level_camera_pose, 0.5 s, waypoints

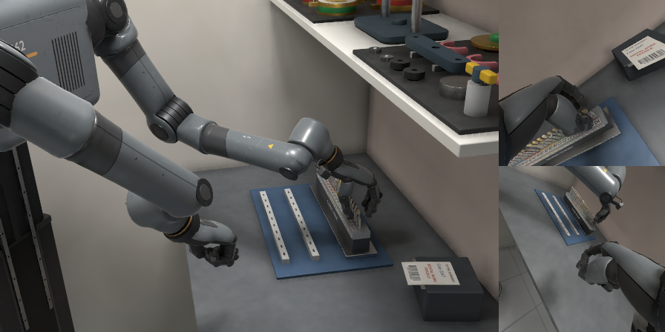R -94 647 882, 1 100 0, 78 0 62, 0, tips 36 77 95, 30 110 121, 6 41 65, -13 37 59. L 224 689 1149, 5 100 1, -98 5 -20, 28, tips 20 -26 124, 25 -68 124, 6 -73 125, -15 -74 121. Base. Camera 804, -2 44 90, 100 4 0
R477662470501600500578500562000t500500500i500500500m500500500r500500500 L556672537505600501402505480028t500500500i500500500m500500500r500500500 B500500500

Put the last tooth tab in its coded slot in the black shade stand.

L544659553505600501402505480088t497533500i503468500m500472500r498474500 B500500501
